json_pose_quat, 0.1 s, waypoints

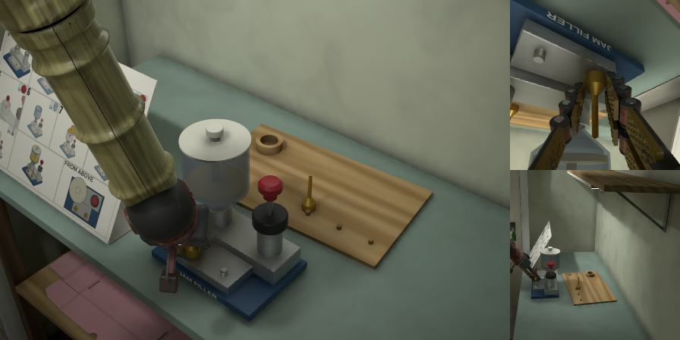R 617 5 68, 37 48 -80, -81 59 -2, 25. Camera 282 -686 810, 44 66 -62, 83 -55 0
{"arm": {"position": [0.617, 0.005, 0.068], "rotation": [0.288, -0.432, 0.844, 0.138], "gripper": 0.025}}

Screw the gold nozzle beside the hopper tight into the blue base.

{"arm": {"position": [0.615, 0.008, 0.068], "rotation": [0.302, -0.245, 0.918, 0.083], "gripper": 0.019}}
